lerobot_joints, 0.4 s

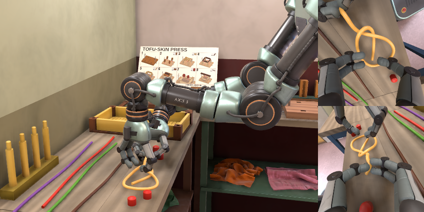R joints 26 -11 51 50 -74 4, 549 62 827, 6 84 -53, 98 -16 -14, 0, tips 0 -11 129, 12 6 132, -12 6 131. L joints 24 -10 76 -8 -99 -30, 547 163 839, 2 -2 -100, -84 53 -2, 24, tips 0 22 130, 12 -20 130, -12 -20 130. Torso joints 774. Base. Camera 268 1098 1278, 22 -94 -26, -97 -23 0
{"right_j1.pos": 25.8, "right_j2.pos": -10.9, "right_j3.pos": 50.6, "right_j4.pos": 49.7, "right_j5.pos": -73.7, "right_j6.pos": 4.1, "right_grip.pos": 0, "right_thumb_x.pos": 0.0, "right_thumb_y.pos": -11.1, "right_thumb_z.pos": 129.1, "right_index_x.pos": 11.5, "right_index_y.pos": 5.6, "right_index_z.pos": 131.5, "right_middle_x.pos": -11.5, "right_middle_y.pos": 5.8, "right_middle_z.pos": 131.3, "left_j1.pos": 23.9, "left_j2.pos": -9.5, "left_j3.pos": 76.3, "left_j4.pos": -7.8, "left_j5.pos": -99.3, "left_j6.pos": -29.9, "left_grip.pos": 19, "left_thumb_x.pos": 0.0, "left_thumb_y.pos": 21.5, "left_thumb_z.pos": 129.6, "left_index_x.pos": 11.5, "left_index_y.pos": -19.7, "left_index_z.pos": 130.3, "left_middle_x.pos": -11.5, "left_middle_y.pos": -20.0, "left_middle_z.pos": 130.3, "t1.pos": 774.4, "forward.pos": 0.0, "left.pos": 0.0, "turn_left.pos": 0.0}

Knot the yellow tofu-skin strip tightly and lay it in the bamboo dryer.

{"right_j1.pos": 26.0, "right_j2.pos": -10.8, "right_j3.pos": 50.2, "right_j4.pos": 49.8, "right_j5.pos": -73.5, "right_j6.pos": 4.0, "right_grip.pos": 0, "right_thumb_x.pos": 0.0, "right_thumb_y.pos": -3.9, "right_thumb_z.pos": 124.8, "right_index_x.pos": 11.5, "right_index_y.pos": -1.9, "right_index_z.pos": 126.7, "right_middle_x.pos": -11.5, "right_middle_y.pos": -0.9, "right_middle_z.pos": 126.6, "left_j1.pos": 22.6, "left_j2.pos": -8.1, "left_j3.pos": 70.1, "left_j4.pos": -5.7, "left_j5.pos": -90.5, "left_j6.pos": -35.6, "left_grip.pos": 19, "left_thumb_x.pos": 0.0, "left_thumb_y.pos": 21.4, "left_thumb_z.pos": 129.6, "left_index_x.pos": 11.5, "left_index_y.pos": -20.6, "left_index_z.pos": 130.1, "left_middle_x.pos": -11.5, "left_middle_y.pos": -20.6, "left_middle_z.pos": 130.2, "t1.pos": 774.4, "forward.pos": 0.0, "left.pos": 0.0, "turn_left.pos": 0.0}
